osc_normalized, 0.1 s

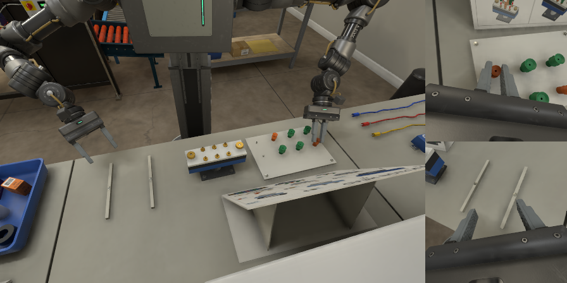R 470 -249 915, 53 55 -65, 71 -71 -1, 72. L 388 492 864, 73 -12 -67, -16 -99 0, 16. Camera 867 92 1429, -64 2 -76, 2 100 0

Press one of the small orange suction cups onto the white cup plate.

[0.000, 0.000, 0.000, 0.000, 0.000, 0.000, -0.31, 0.020, -0.073, 0.061, 0.000, 0.001, -0.056, 1.00]
